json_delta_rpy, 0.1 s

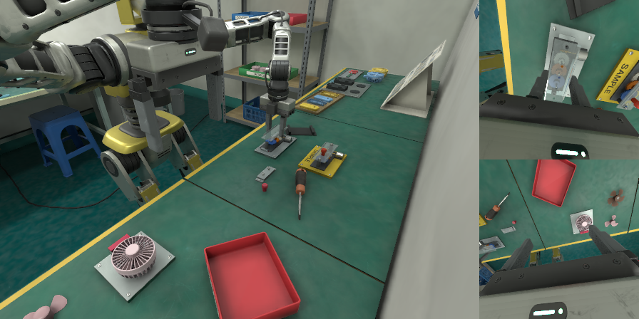R 453 -273 314, 0 0 -100, -7 -100 0, 110. L 365 220 62, 0 0 -100, 100 -5 0, 41. Base. Camera 709 -515 485, -46 68 -56, 83 55 -1

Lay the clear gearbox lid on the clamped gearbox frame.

{"left": {"position": {"x": 0.0, "y": -0.1, "z": -2.4}, "grip": 0.00}}
